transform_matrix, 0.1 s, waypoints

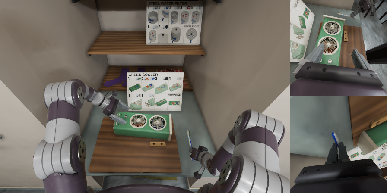R 359 -275 60, 64 10 -76, 18 95 27, 10. L 498 113 211, -8 -75 -66, -99 11 -1, 90. Base. Camera 25 0 812, 72 0 -69, 0 -100 0
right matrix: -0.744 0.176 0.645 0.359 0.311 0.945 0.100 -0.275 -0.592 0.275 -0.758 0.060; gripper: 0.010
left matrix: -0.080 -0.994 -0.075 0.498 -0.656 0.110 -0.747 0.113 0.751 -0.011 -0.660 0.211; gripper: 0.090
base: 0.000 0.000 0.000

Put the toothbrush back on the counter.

right matrix: -0.792 0.131 0.596 0.357 0.118 0.991 -0.062 -0.309 -0.599 0.021 -0.801 0.037; gripper: 0.000
left matrix: -0.081 -0.994 -0.078 0.498 -0.656 0.113 -0.746 0.112 0.750 -0.009 -0.661 0.211
